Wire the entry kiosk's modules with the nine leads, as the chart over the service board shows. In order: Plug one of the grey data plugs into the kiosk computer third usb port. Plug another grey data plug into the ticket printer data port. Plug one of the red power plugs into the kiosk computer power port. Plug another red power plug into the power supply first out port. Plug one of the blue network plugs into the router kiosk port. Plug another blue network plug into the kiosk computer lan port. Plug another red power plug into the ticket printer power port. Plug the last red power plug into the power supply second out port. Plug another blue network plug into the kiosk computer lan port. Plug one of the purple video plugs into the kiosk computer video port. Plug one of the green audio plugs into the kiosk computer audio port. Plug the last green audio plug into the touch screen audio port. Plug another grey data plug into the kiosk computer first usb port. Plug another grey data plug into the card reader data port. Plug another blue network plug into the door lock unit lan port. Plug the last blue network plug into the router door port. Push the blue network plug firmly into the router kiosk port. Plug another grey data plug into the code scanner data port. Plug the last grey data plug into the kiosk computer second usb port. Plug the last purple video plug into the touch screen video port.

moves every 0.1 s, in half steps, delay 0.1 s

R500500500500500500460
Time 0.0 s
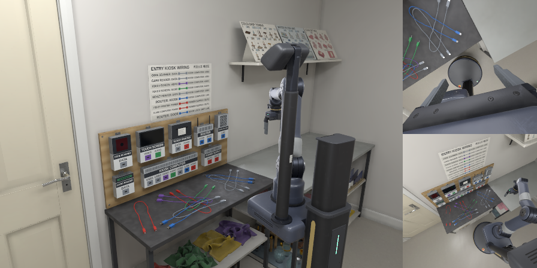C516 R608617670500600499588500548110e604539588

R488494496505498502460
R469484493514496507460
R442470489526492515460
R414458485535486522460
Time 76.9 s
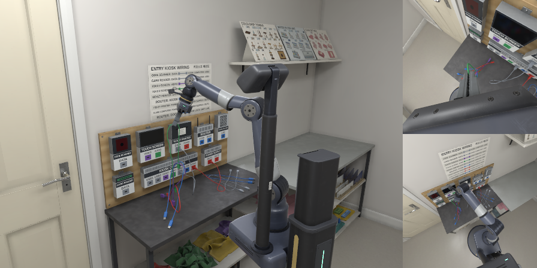C516 R465588604457590496490500600002e557559560

hold
hold
hold
hold
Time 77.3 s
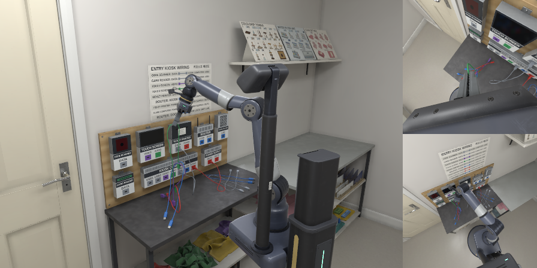C516 R465588604457590496490500600002e557559560

hold
hold
hold
hold
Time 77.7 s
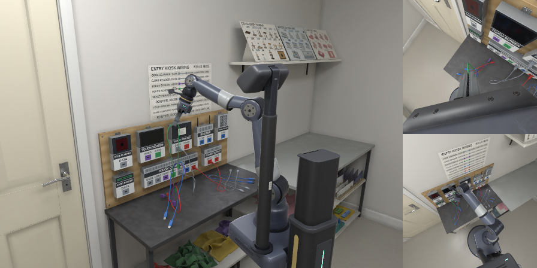C516 R465588604457590496490500600002e557559560

R524510505503500490500
R548522511504500479500
R570532517504500468500
R582540521504500462500
R588540525504500457500
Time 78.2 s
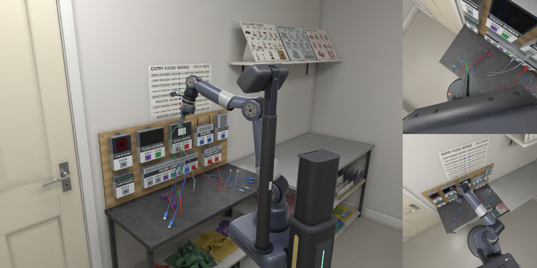C516 R476594607474597498490500600002e558558560

R588536525504500457500
R576530523505502464500
R559520517503500471500
R534510510501500482500
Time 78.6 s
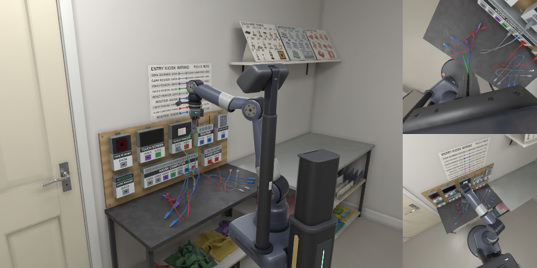C516 R493601611502600500491500600002e558559561

hold
R504498500502500499500
hold
R502498499
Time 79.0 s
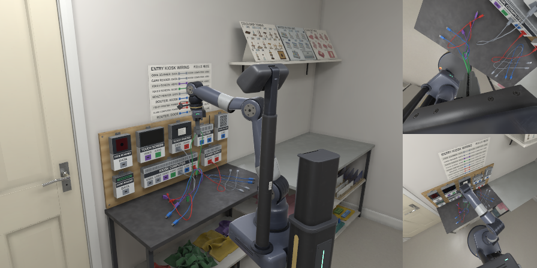C516 R496602612507600501490500600002e558559561

hold
hold
hold
hold
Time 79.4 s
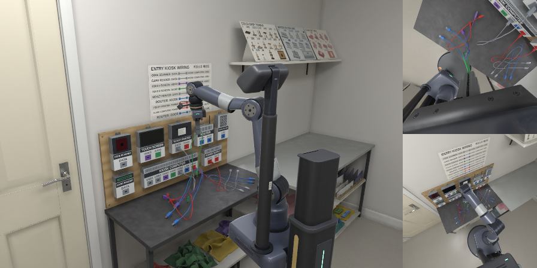C516 R495602612507600501490499600002e558559561

hold
R503500501
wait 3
R511518506
R519538516498500501500
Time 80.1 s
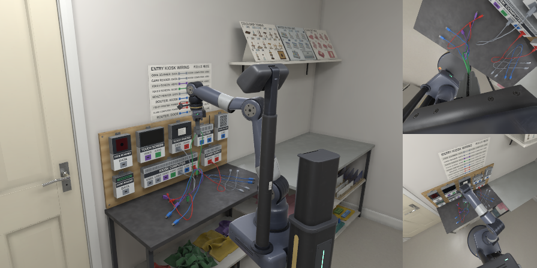C516 R496604613507600501490499600002e558558561

R526550522499500503500
R528556525500500504500
R529560525
R529562525501500502500
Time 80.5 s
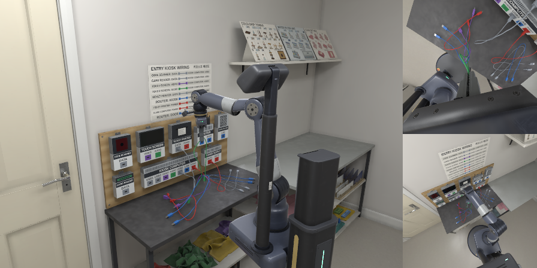C516 R502616618505600500490500600002e562558561

R527562524501500502500
R524562523500500504500
R521564520
R521566520
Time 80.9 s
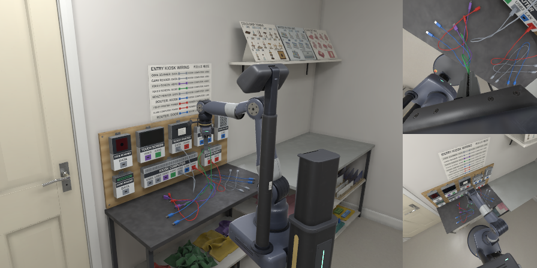C516 R507630623502600500490500600002e563558562

R520566518501500502500
R520566518500502504500
R517566515
R514568514501500502500
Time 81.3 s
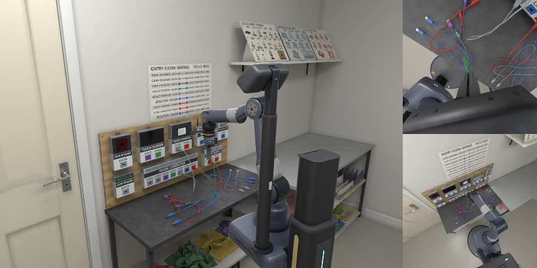C516 R511645626500600499491501600002e562559565

R510560509
R509550505
R505530502
hold
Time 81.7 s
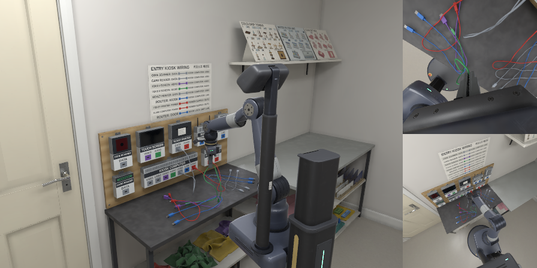C516 R512656628500600500490500600002e560560569

hold
hold
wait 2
R508512503500500496500
R516524508501500491500
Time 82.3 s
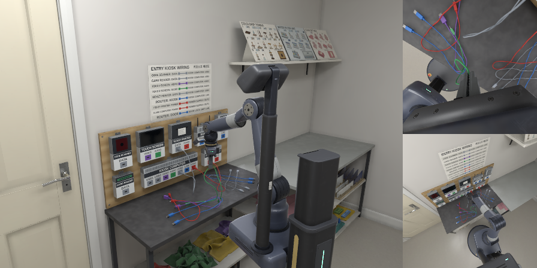C516 R513657628501600500490500600002e560560569

R521534513502500488500
R523536514502500488500
R524536512501500487500
R524536512501500487500
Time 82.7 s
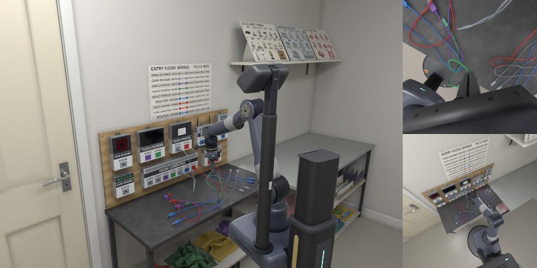C516 R517665631510599501490500600002e556562574

R522534512502500488500
R520528511503500490500
R511516506
R504504500
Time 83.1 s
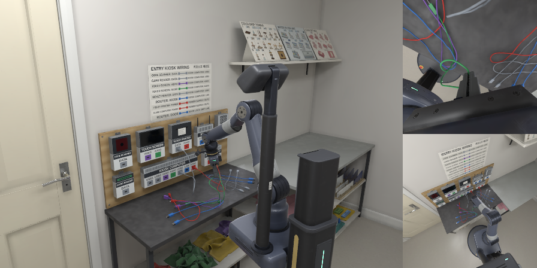C516 R521671633517598502490500600002e554564577

hold
hold
hold
R491498484500512500500
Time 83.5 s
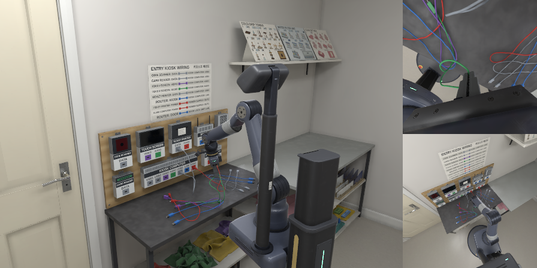C516 R521671633517599502490500600002e554564577

R483498468500524500500
R476496456500532500500
R473496450498536501500
R471496449498538501500
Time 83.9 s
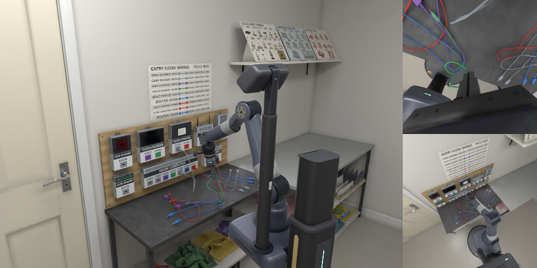C516 R516670624517598498513500599002e552564574

R469498450498540501500
R469500450500542500500
R467506451500540500500
R468510453498540501500
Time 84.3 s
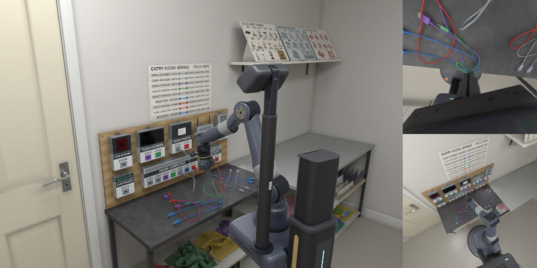C516 R508671614516598493542499591002e550563571

R466514453498542501500
R467516455498542501500
R467516455501542502500
R471514460501538502500
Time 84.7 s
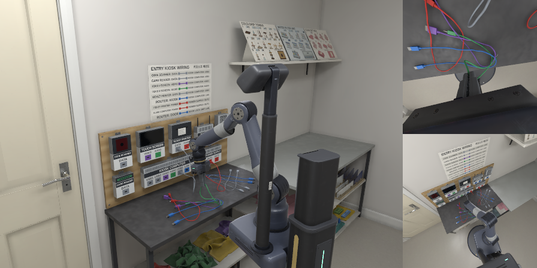C516 R501674604513598488568500573002e546564570

R476512467498530501500
R486506482498518501500
hold
R502498499
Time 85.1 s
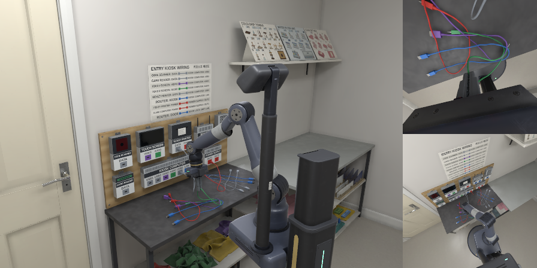C516 R497676600511598486578500562002e545565569

hold
hold
hold
hold
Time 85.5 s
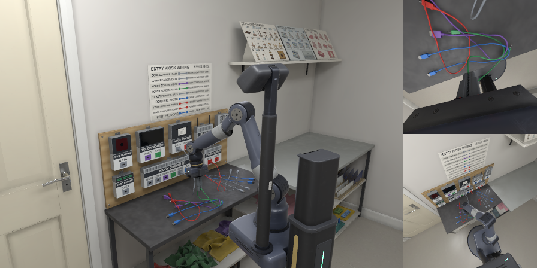C516 R497676600511598486578500563002e545565569

hold
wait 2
R522494506500496500500
R544488512500492500500
R561484516500488500500
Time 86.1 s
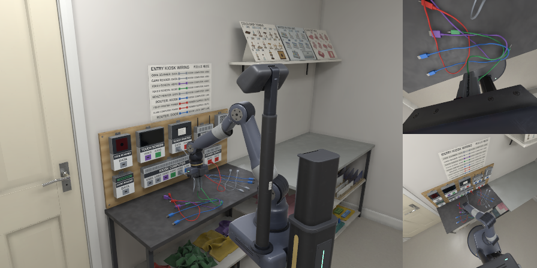C516 R500675600511598486577500564002e548564569

R568482518500486500500
R572482518500486500500
R573480520502486499500
R567476522502488499500
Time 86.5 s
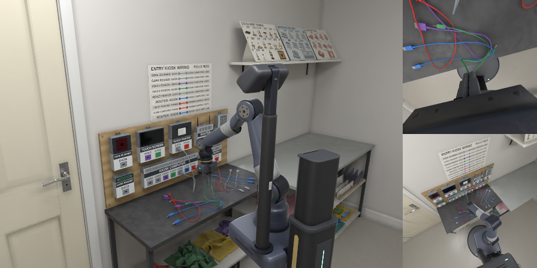C516 R514671604512598487570501572002e557560566

R564470524499488498500
R559464528499488498500
R553456530502488499500
R541448527502490499500
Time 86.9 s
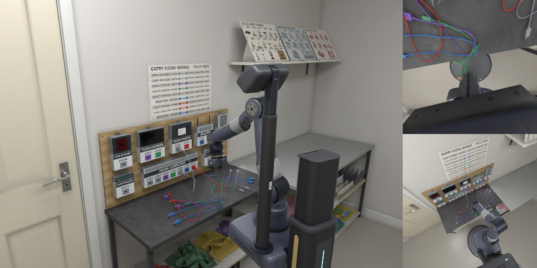C516 R528664610513598489563501578002e565557562

R530440520500492500500
R514432514
R497430508
R476438499
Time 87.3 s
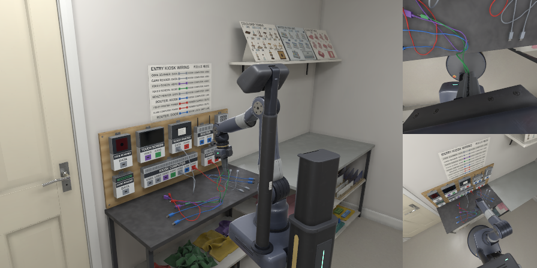C516 R532651613513599490559500581002e570556558

R457446496
R446454494
R441462492
R437468489
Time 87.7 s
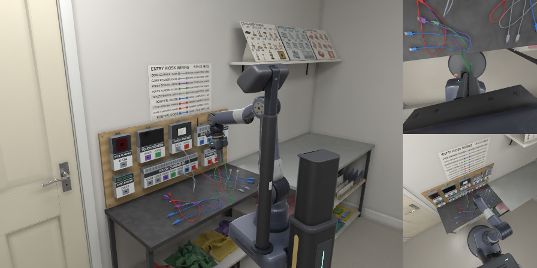C516 R523640613514598490559500581002e567557558

R437470489
R435478488
R434486486
R440490485
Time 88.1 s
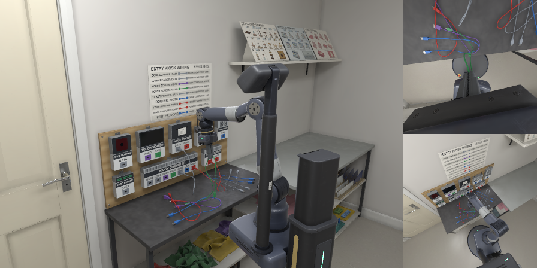C516 R508634610514598490559500581002e560558561

R452494487
R473498492
hold
hold
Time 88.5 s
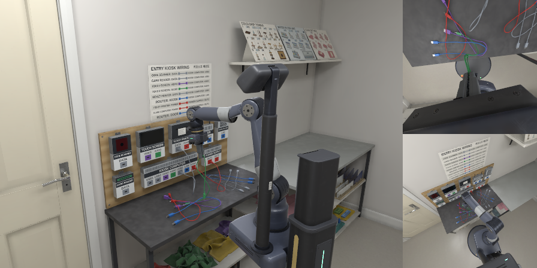C516 R499633608514598490559500580002e556559563

hold
hold
hold
hold
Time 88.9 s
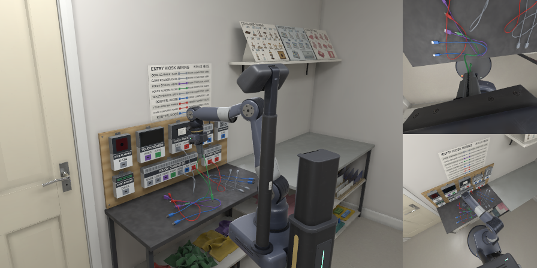C516 R499633608514599490559500580002e557559563

hold
hold
hold
hold
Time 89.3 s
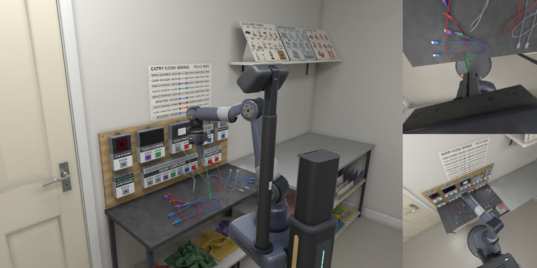C516 R499633608514599490559500580002e557559563

hold
hold
hold
hold
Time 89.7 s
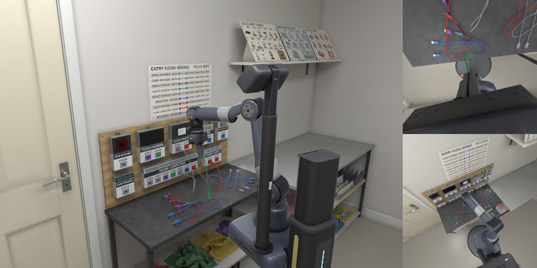C516 R499633608514599490559500580002e557559563

hold
hold
hold
hold
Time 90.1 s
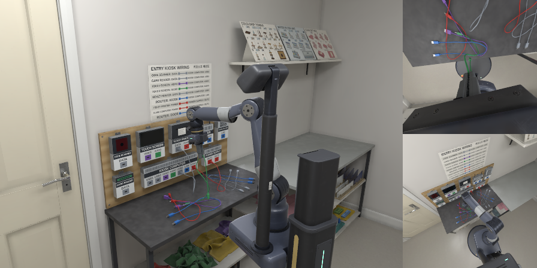C516 R499633608514599490559500580002e557559563

hold
hold
hold
hold
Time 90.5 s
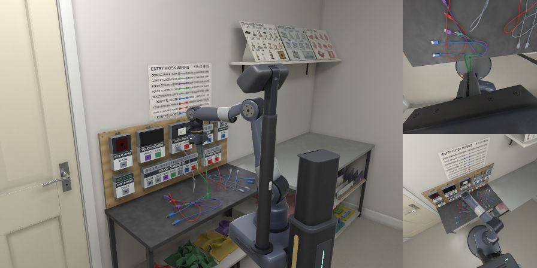C516 R499633608514599490559500580002e557559563

R486490503
R468484507
R454480510503500501500
R451478511
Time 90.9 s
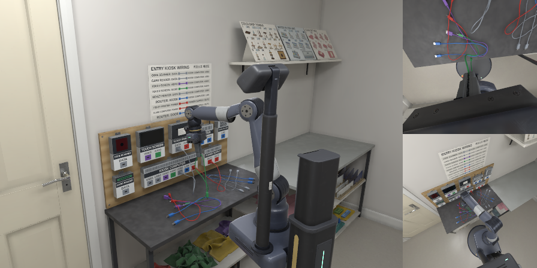C516 R494631609514599490559500581002e552561565

R451474511502500504500
R453470511502500506500
R458464508502500506500
R462458507504500505500
